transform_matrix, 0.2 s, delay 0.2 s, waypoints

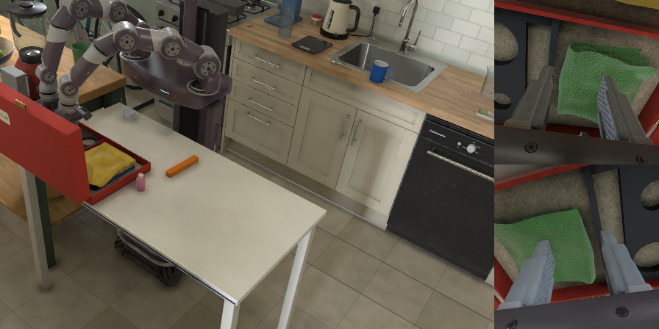R 476 -214 888, 3 9 -100, -100 5 -3, 48. L 480 -125 891, 5 -9 -99, 100 2 5, 46. Base. Camera 1520 1330 2048, -70 -42 -58, -59 80 12
right matrix: -0.046 -0.998 0.035 0.476 -0.995 0.049 0.090 -0.214 -0.092 -0.030 -0.995 0.888; gripper: 0.048
left matrix: -0.019 0.999 0.050 0.480 0.996 0.023 -0.088 -0.125 -0.089 0.048 -0.995 0.891; gripper: 0.046
base: 0.000 0.000 0.000

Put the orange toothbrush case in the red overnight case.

right matrix: -0.255 -0.967 0.015 0.458 -0.965 0.256 0.064 -0.211 -0.066 0.002 -0.998 0.904; gripper: 0.058
left matrix: -0.149 0.989 0.022 0.474 0.988 0.150 -0.046 -0.106 -0.049 0.015 -0.999 0.917; gripper: 0.054
base: 0.001 0.000 0.000
